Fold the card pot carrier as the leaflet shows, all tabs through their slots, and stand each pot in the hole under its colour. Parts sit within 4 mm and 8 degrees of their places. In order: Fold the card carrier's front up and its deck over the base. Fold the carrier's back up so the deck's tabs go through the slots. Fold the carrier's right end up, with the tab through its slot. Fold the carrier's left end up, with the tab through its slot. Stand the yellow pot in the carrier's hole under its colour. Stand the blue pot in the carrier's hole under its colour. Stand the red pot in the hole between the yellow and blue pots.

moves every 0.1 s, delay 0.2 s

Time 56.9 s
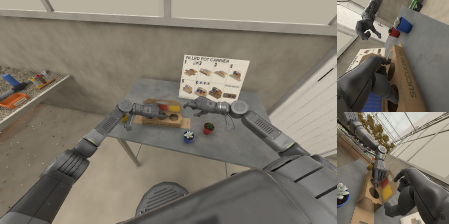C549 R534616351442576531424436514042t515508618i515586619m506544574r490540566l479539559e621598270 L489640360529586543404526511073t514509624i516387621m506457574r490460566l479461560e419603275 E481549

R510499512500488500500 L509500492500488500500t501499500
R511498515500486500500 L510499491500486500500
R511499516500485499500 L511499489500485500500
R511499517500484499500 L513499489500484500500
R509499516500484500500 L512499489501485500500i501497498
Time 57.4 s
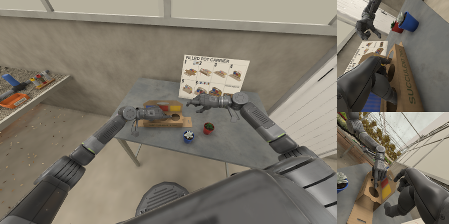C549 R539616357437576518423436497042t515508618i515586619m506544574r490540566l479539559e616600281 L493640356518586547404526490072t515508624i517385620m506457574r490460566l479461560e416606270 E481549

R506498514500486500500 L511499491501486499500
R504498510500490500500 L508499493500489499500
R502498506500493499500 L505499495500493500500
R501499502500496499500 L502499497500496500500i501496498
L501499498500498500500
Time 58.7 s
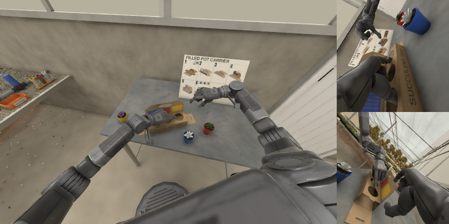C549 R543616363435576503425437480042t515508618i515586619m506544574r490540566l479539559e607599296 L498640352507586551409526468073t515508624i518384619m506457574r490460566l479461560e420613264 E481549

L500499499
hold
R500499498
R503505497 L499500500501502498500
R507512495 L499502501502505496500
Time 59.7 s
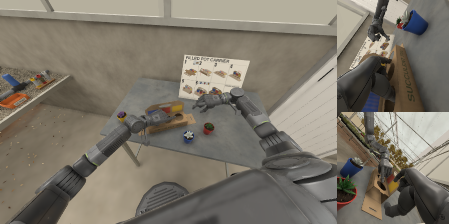C549 R548629360435576502426436479042t515508618i515586619m506544574r490540566l479539559e607602293 L498641353519583553409535478073t514508624i518384619m506457574r490460566l479461560e416611265 E481549

R493523497500495499500 L497505503501505495500t502499500e496495503
R494516498 L498505501501503497500t504499500
R495511499 Lt506499500
R495507499500500500500 Lt507500500
R492503498 Lt508500501
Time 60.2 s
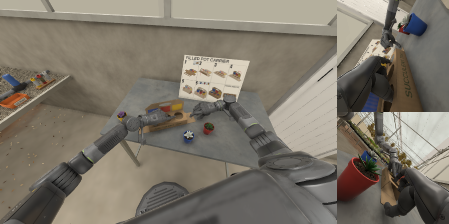C549 R545641358435576497427437473042t515508618i515586619m506544574r490540566l479539559e601605296 L498641354526580554409540485072t512507624i518384619m506457574r490460566l479461560e414608267 E481549

R491501498 Lt509497502
R491499498 Lt510493502
R491498498 Lt510496501
R490496497t499501500 L500506499t511499500
R490493497 Lt511500500
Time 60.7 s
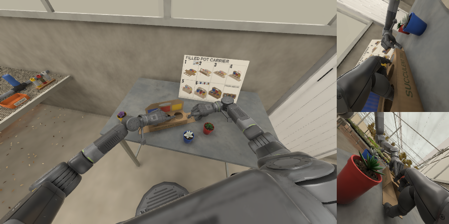C549 R542641358435576498427437473045t515505618i515586619m506544574r490540566l479539559e600606295 L497641355526580554409539485071t514506625i518383619m506457574r490460566l479461560e413608267 E481549

R490490498t499504499 Lt511499500
R490487498t499506499 Lt510495501
R490485498 L501506497t509491502
R488484497t499507499 Lt507489503
R485484496t499507499 Lt505489503
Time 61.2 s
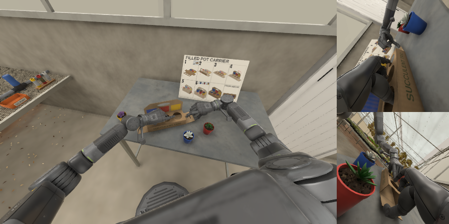C549 R539636357436577498427438474046t515504618i515586619m506544574r490540566l479539559e602606294 L497641355525580554409538485076t513511623i518383619m506457574r490460566l479461560e413608267 E481549

R482485496t499506499 Lt504489503
R481486496e501499501 Lt505489503
R480492495 Lt506489503
R482497495t500499500 Lt507493502
R484500496t500497501 Lt508502500
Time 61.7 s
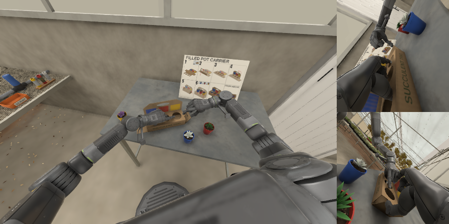C549 R532628355435576498427437473037t514513617i515586619m506544574r490540566l479539559e603605294 L497641355526580554409539485067t511502626i518383619m506457574r490460566l479461560e414608267 E481549

R487501497t501495501 Lt508511498
R489499497 Lt509517495
R491499497t501497501 Lt510517495
R494499498 Lt511514495
hold
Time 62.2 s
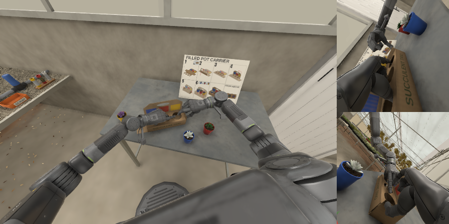C549 R526629353435576497427436473042t515508618i515586619m506544574r490540566l479539559e601607293 L498641355527580554409540486073t512508624i518383619m506457574r490460566l479461560e414608267 E481549

R503499501 Lt508507498
R508499502 Lt503500500
R513500503t499500500 Lt500497501
R514500504 L499505498499500498500t500497501
R513500503t500501500
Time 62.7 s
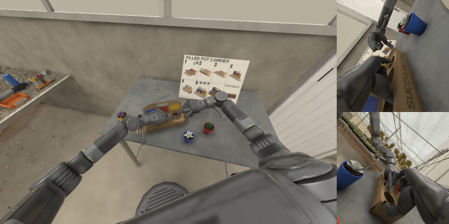C549 R528629354435576498428436473043t515507618i515586619m506544574r490540566l479539559e602606294 L498641354526580554409539486078t511513622i518383619m506457574r490460566l479461560e414608267 E481549

R509499503
R505499501 L500504499t502499500
Lt501499500
Lt499500500
Lt498500500
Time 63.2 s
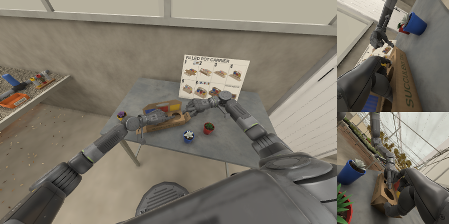C549 R533629355435576497428436473042t515508618i515586619m506544574r490540566l479539559e603605293 L497641355527580553410540485077t508512622i518383619m506457574r490460566l479461560e414608267 E481549

R500499500 Lt497501499
R502495504 Lt497501498
R505492507 Lt498500499
R513496509 Lt499499499
R519503509500501500500 Lt498499499
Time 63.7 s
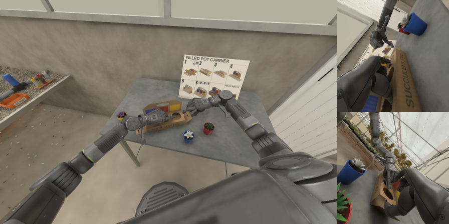C549 R534627356435576497428436473042t515508618i515586619m506544574r490540566l479539559e603605295 L498641355527580553410540485075t501510620i518383619m506457574r490460566l479461560e414608267 E481549

R521511507 Lt497500499
R518516504 Lt497499499
R510516501 Lt498498499
R502513500 Lt499498499
R498508499 Lt501499500
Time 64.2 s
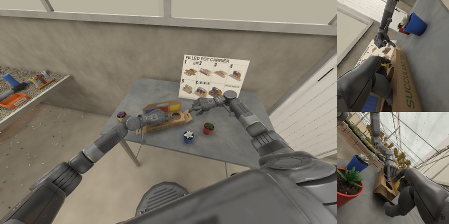C549 R543632360434575498428436474042t515508618i515586619m506544574r490540566l479539559e602604296 L498641355527580553410540485071t495506619i518383619m506457574r490460566l479461560e414608267 E481549

hold
hold
hold
R498505498500499500500
R496511497500498500500
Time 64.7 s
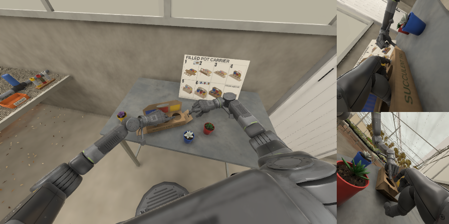C549 R543635360434575498427436474042t515508618i515586619m506544574r490540566l479539559e601605296 L498642354528580553410541485069t495504619i518383619m506457574r490460566l479461560e414609266 E481549

R495513497
R496510498
R495507498e498500502
R493504497
R492501496
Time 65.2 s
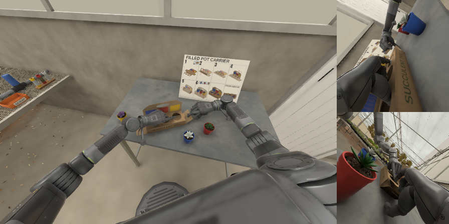C549 R541641359434575496428436473042t515508618i515586619m506544574r490540566l479539559e599606297 L498642354528580553410541485069t495504619i518383619m506457574r490460566l479461560e415609266 E481549

R490500496
R491497496t500499500
R493495497
R494491498
R494489498
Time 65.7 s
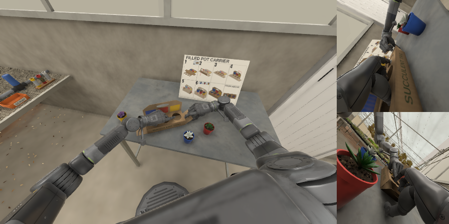C549 R537641358435576497428436473042t515508618i515586619m506544574r490540566l479539559e599607296 L498642354528580553410541485069t495504619i518383619m506457574r490460566l479461560e415609266 E481549

R494486497
R494485497
R492483497
R489482496
R486483495
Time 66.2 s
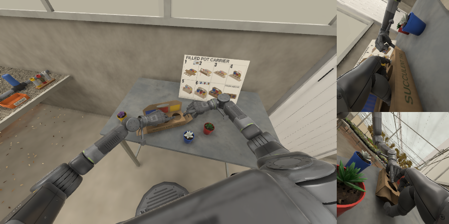C549 R534634357435576497428436473042t515508618i515586619m506544574r490540566l479539559e600606295 L498642354528580553410541485069t495504619i518383619m506457574r490460566l479461560e415609266 E481549

R484485494
R483490494
R483495494
R486498495
R488499496
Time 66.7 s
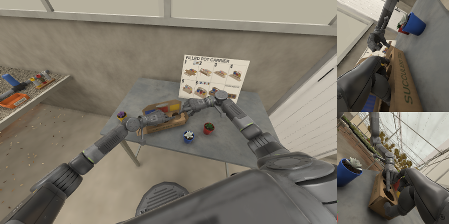C549 R527629355435576497428436473043t515507618i515586619m506544574r490540566l479539559e600607295 L498642354528580553410541485069t495504619i518383619m506457574r490460566l479461560e415609266 E481549

R489499496
R491499496
R494499497
R498499498t499501499
R503499500500499500500e503496502
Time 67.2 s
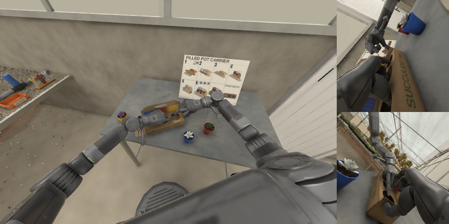C549 R522629353435576497428436473043t515507618i515586619m506544574r490540566l479539559e598608295 L498642354528580553410541485070t495505619i518383619m506457574r490460566l479461560e415609266 E481549

R509499502t500502499
R514499503
R515499503
R513499503t500500501
R510499502
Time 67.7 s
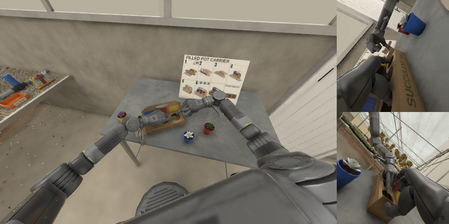C549 R527629355435576496428436472042t515508617i515586619m506544574r490540566l479539559e600606295 L498642354528580553410541485070t495505619i518383619m506457574r490460566l479461560e415609266 E481549

R506499501
hold
hold
hold
R496499497502500495500 L499493499t514498504i497516506
R493500495504499490500 L499488498t520492504i497521506
